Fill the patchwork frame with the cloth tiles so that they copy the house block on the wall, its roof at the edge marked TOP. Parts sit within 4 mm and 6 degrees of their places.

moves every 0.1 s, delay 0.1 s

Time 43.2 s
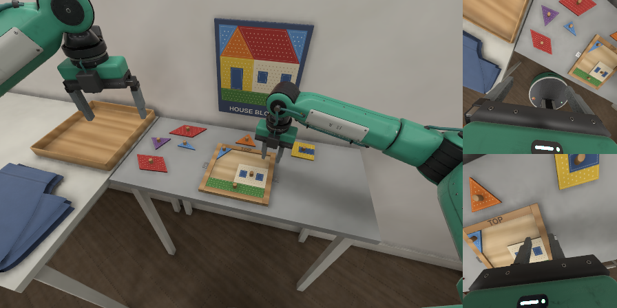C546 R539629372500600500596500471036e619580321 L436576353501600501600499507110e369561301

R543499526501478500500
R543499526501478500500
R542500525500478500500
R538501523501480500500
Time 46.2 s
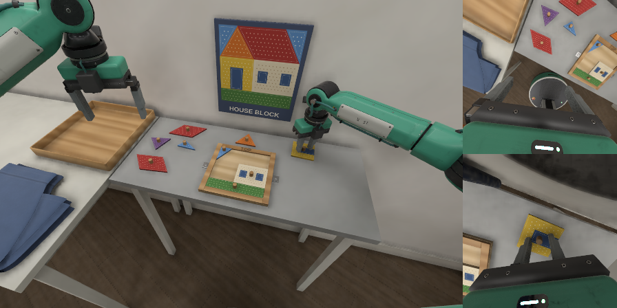C546 R569639390500600500596500528036e626580315 L436576353501600501600499507110e369561301

hold
hold
hold
hold
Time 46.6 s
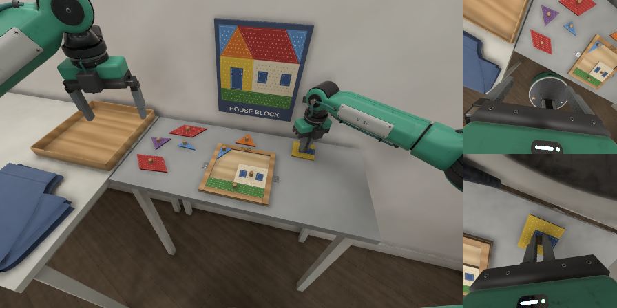C546 R569639390500600500596500528012e626580315 L436576353501600501600499507110e369561301

hold
R500495499
R500489499
R498479499500501500500
R495473497500503500500
R484478493500510500500
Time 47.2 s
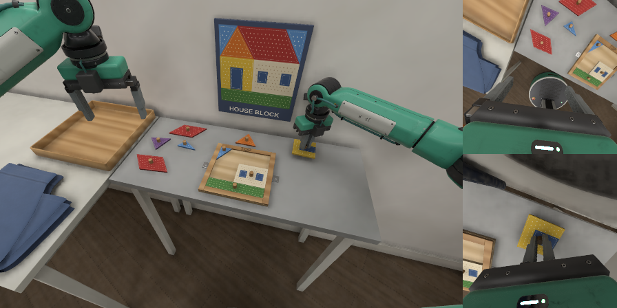C546 R569633390500600500596500526012e626577316 L436576353500600501600499507110e369561301

R471488489500517500500
R459495486499524500500
R452498483499528500500
R450499481500530500500
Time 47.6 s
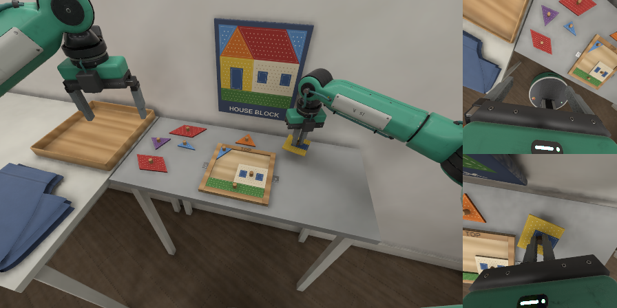C546 R557628386500600500600500503012e622577319 L436576353500600501600499507110e369561301

R450499481500531500500
R450499481500531500500
R450499482500530500500
R450499482500530500500
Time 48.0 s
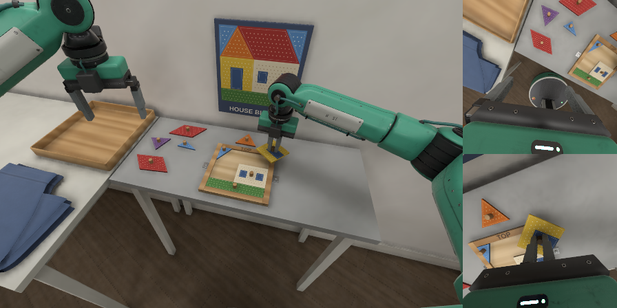C546 R532628377501600500588499452012e608581327 L436576353500600501600499507110e369561301

R449499481500531501500
R450499481500531501500
R452499483500530500500
R458501485500526500500
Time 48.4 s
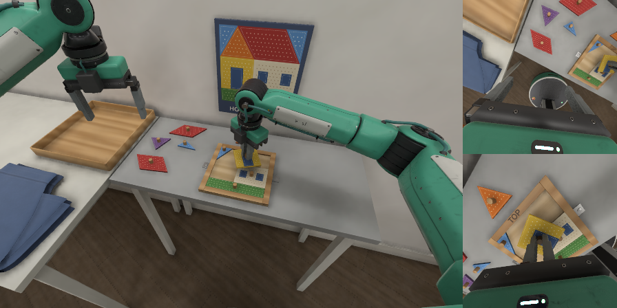C546 R512628370500600500562500421012e596584331 L436576353501600501600499507110e369561301

R467504487500520501500
R481509492500513501500
R492513496500506500500
R498511498
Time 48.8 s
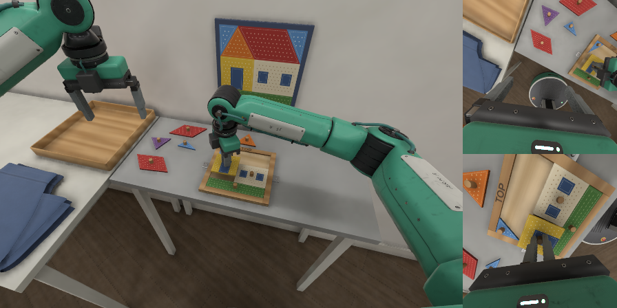C546 R498632365500600500534500406012e584587333 L436576353501600501600499507110e370561301

R500506499
hold
hold
hold
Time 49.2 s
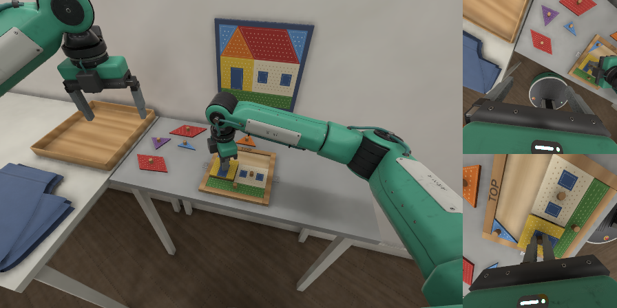C546 R497634365500600500533500406012e584588333 L436576353501600501600499507110e369561301

hold
hold
R502499500
R503499500
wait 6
R500499498
R499499498500501500500
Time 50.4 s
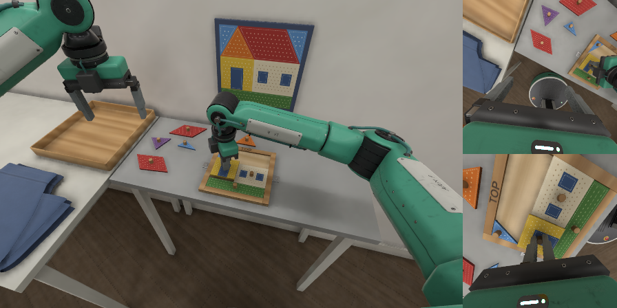C546 R497634365500600500533500406012e584588333 L436576353501600501600499507110e369561301

R499500498
R499501499
R500502499
R501502499
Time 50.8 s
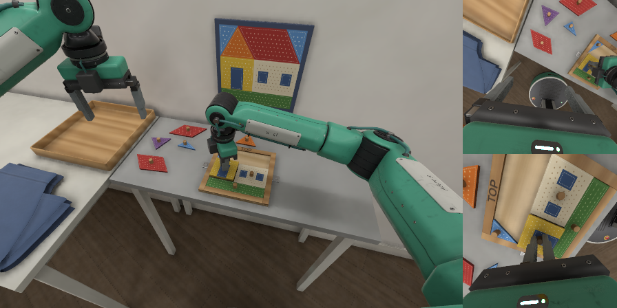C546 R497635365501600500532500405012e584588333 L436576353501600501600499507110e369561301

R501503499
R501504499
R501503499
R501501499
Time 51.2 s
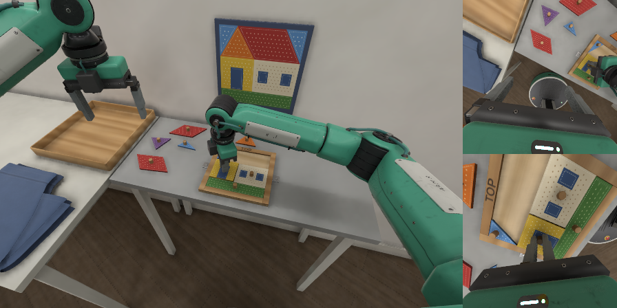C546 R497637365501600500532500405012e584589332 L436576353501600501600499507110e369561301

hold
hold
R500499499500500500515
hold
hold
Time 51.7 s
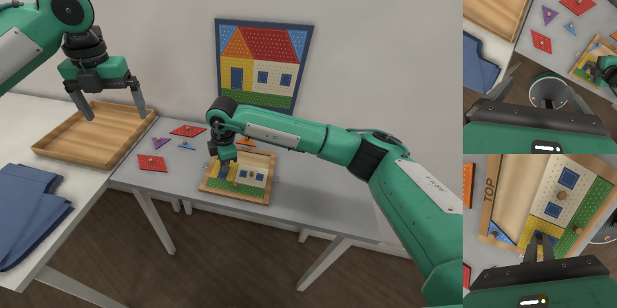C546 R497637365501600500532500405021e584590332 L436576353501600501600499507110e369561301

R501499499
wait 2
R501495499
R501490499500500501509
R502483501500499501500
